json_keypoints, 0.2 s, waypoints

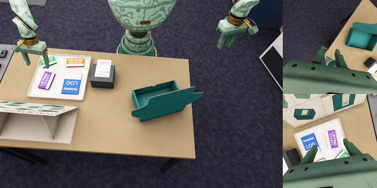R 307 -569 914, 30 -11 -95, -34 -94 0, 85. L 462 277 1089, 14 2 -99, 10 -99 0, 34. Base. Camera 971 -241 1745, -44 15 -88, 20 98 6
{"right": {"points": [270.4, -556.3, 1027.2, 324.5, -519.8, 913.6, 288.5, -618.6, 913.4]}, "left": {"points": [445.4, 275.1, 1207.5, 464.9, 250.1, 1088.6, 459.3, 303.8, 1088.7]}, "base": [0.0, 0.0, 0.000]}

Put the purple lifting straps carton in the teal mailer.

{"right": {"points": [270.8, -556.1, 979.7, 325.1, -520.0, 866.1, 288.9, -618.8, 866.1]}, "left": {"points": [445.4, 274.7, 1207.4, 464.9, 249.8, 1088.5, 459.3, 303.5, 1088.6]}, "base": [0.0, 0.1, 0.000]}
